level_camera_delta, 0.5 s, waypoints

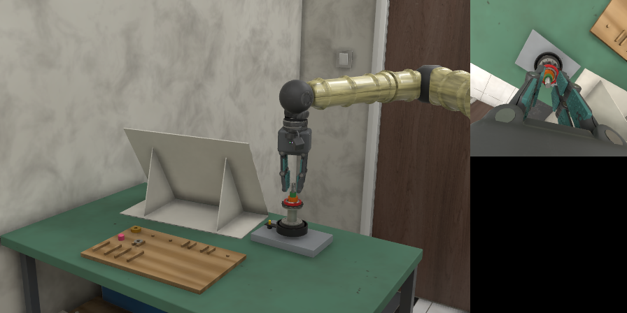R 155 445 1348, 0 100 0, -96 0 27, 24. Base. Camera 614, 0 27 96, 100 0 0

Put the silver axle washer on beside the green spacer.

R434438460500505500500 B500500500
